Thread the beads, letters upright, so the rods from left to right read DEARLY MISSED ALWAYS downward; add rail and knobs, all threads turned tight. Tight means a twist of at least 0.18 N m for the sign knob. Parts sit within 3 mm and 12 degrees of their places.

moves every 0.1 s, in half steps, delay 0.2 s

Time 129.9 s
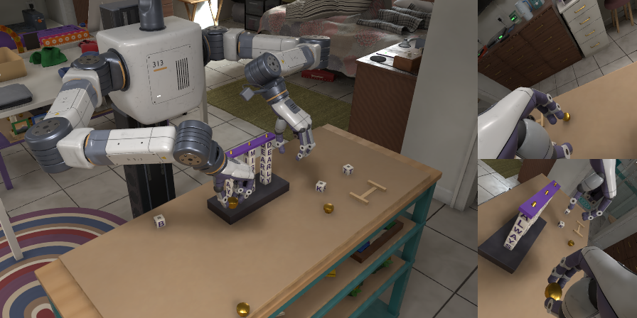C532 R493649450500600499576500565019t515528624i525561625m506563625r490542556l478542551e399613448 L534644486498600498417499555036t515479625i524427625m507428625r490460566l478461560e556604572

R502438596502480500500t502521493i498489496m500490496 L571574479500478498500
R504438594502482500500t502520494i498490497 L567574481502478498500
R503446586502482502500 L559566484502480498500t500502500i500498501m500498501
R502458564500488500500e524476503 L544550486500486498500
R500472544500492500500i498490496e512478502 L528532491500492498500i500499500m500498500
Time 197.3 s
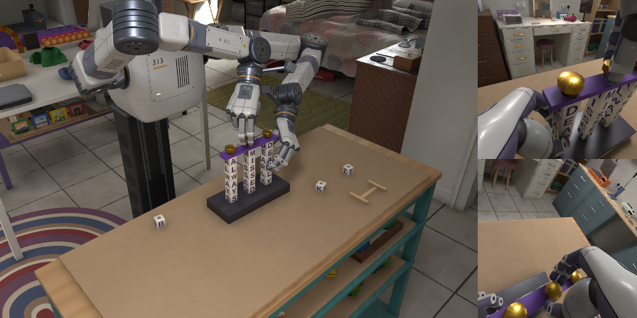C532 R504635494500600500485500401030t514524624i524569625m507568625r490543556l478542551e442560479 L518663505444577468450500587019t515470625i524435625m506437625r490458556l478458551e563618619

R500500500500384500500m500502500r500498507l501498506e405530433
R500500500500384500500i500501500r500500504
R500500500500386500500r500500504l500500503e410548443
R500502500502396500500t500500501r500500502l500500502
R500500498502406500500r500500502l500500502
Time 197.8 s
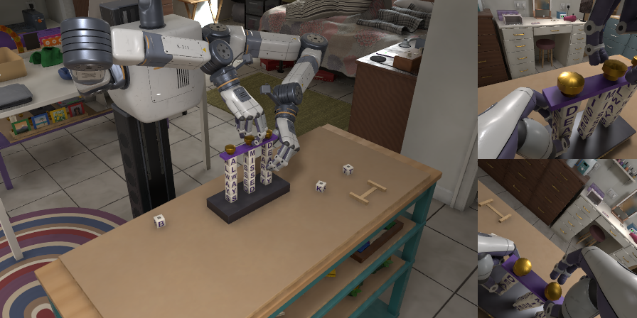C532 R505635494500600500578500438032t515523624i524570625m507571625r490541562l479540556e419565463 L518663505444577468450500587019t515470625i524435625m506437625r490458556l478458551e563618619

R500500498502412500500l501499502
R502500498502414500500r500499502
R502502500502416498500e497580474
R502502500502412498500e519610475
R500502498500406500500e541620484
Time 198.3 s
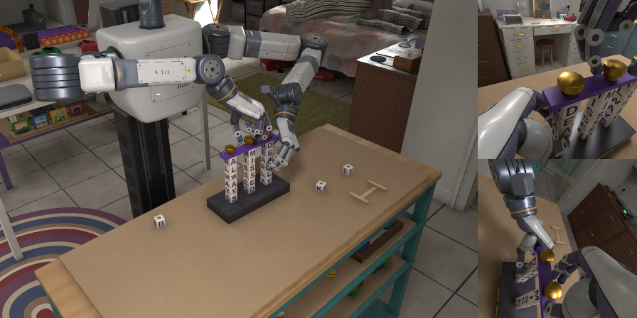C532 R504635494500600500598500517033t515523625i524570625m507571625r490541565l479539559e407579454 L518663505444577468450500587019t515470625i524435625m506437625r490458556l478458551e563618619

R500502498500408500500t500506500i500496501m500496501
R500500500500432500500
R500498502500460500500t500506499i500495500m500495500
R500500502500482500500t500501500i500493500m500494500
Ri500493500m500494500
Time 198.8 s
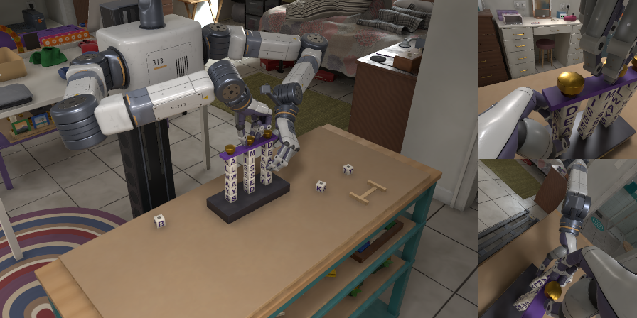C532 R505635494500600501561499580027t515526625i524568626m507568626r490540566l479539559e415601451 L518663505444577468450500587019t515470625i524435625m506437625r490458556l478458551e563618619

Ri500494500m500495500
Rt501508498i499497499m500498499
R500500498498514500500t501517495i498495497m499495497r500500498l500501498
R500500498498550500500t502524492i498491496m499492495r500500497l501500497
R500500500500584500500t502523492i498489496
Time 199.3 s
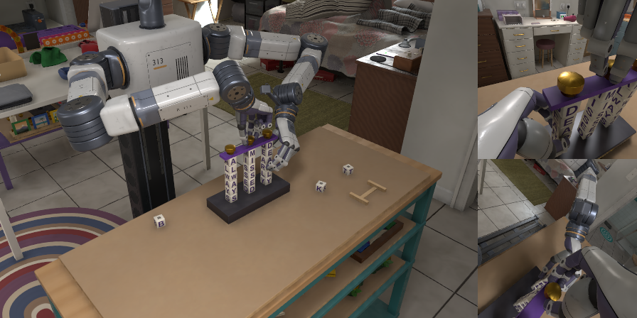C532 R505635494500600501554499584022t515526625i524562626m507563626r490540566l479539559e417601451 L518663505444577468450500587019t515470625i524435625m506437625r490458556l478458551e563618619

R500500500500596500500m500490496r500500497l501500497
R500498500500594500500t502522493r500500497
R500498500500592500500i498488496l500500498
R500500500500592498500r500500497l500500498e508468508
R500500500500596500500e530480509
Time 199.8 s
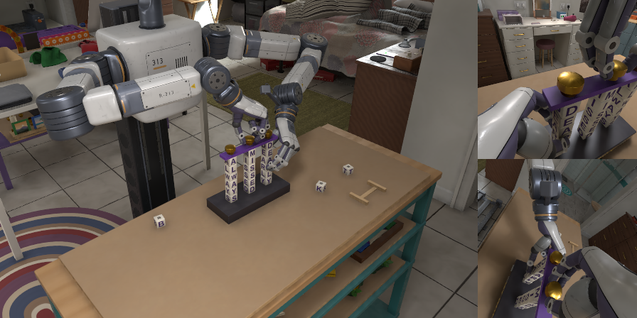C532 R505636494499600500594501535019t515529624i524563625m507563625r491540562l479539555e408593450 L518663505444577468450500587019t515470625i524435625m506437625r490458556l478458551e563618619

R500498500500602500500r499501497l500501498
R502498500500606500500
R502500500500610500500e585456537
R502500500500610500500r500501498l500501499e592450549
R500500500500612500500e592452557
